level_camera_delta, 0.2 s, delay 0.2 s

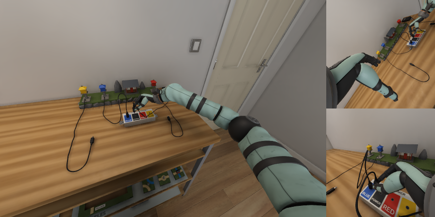R -116 324 426, -66 63 -41, -54 -1 84, 0, tips 14 30 104, 13 48 106, 6 38 53. L -348 95 161, 0 100 0, 10 0 -100, 81, tips 13 10 103, 18 -89 104, 3 -90 105. Base. Camera 406, 4 60 80, 100 -6 0

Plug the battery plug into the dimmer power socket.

R498502507501501500499t501511497i502488496m500500501 L501500499 B500500500
